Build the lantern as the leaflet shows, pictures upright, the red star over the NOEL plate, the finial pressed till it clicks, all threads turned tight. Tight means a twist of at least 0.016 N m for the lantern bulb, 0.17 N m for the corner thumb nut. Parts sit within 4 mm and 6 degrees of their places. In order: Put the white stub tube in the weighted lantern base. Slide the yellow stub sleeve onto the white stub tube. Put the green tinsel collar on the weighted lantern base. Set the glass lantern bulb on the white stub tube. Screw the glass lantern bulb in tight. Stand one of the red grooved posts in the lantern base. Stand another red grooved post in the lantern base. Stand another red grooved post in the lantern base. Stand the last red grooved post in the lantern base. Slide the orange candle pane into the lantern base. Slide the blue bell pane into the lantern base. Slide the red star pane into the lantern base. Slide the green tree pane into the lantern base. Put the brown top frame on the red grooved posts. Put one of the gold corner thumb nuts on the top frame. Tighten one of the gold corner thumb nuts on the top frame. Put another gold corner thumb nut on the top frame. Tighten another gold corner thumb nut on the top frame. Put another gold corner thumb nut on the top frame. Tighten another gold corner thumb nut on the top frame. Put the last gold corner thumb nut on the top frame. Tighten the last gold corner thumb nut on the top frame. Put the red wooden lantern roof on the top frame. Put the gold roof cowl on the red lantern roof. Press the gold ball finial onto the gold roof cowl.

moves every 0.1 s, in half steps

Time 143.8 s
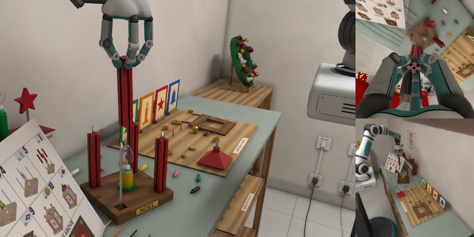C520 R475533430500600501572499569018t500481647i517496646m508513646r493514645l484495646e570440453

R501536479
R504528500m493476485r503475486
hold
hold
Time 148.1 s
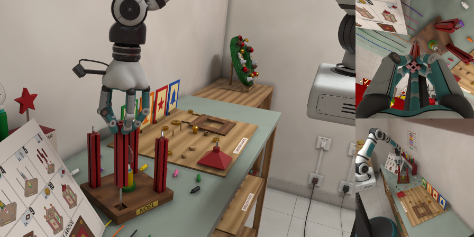C520 R475568428497600495576505565018t500480647i517494646m509512646r491513645l484496646e560449451

R502576501t500529481i472502481m500481490
R502560501
R503544502
R504532500r499482492
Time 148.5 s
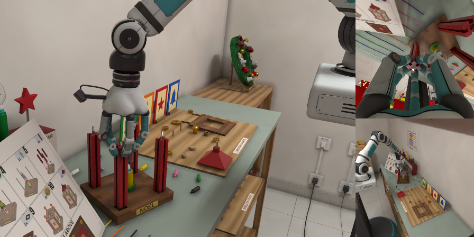C520 R475583428497600495576506565018t500480647i517494646m509512646r491513645l484496646e555456449

R503524499
R502512501
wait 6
Rt500515492i485502492m498492496r502492497l515501492
Rt500501500i499500500m500499500r500499500l501500500
Rt500499500i501500500m501500500r499500500l500499500
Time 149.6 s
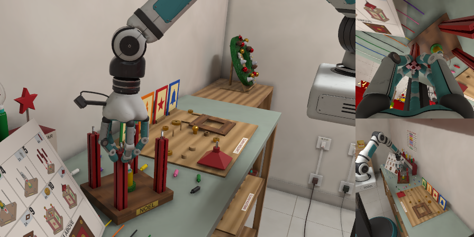C520 R475586428497600495576506565020t500478648i518494646m508514646r492514646l483496647e553457449

Rm501500500r499500500l500499500
Rt500500499r499500499l500499499
Rt500500499i500499499m502500499r498501499l500499499
Rt500496499i504498499m504504499r496504499l496498499
R503494499t500492499i509496500m509510500r492509501l490496500
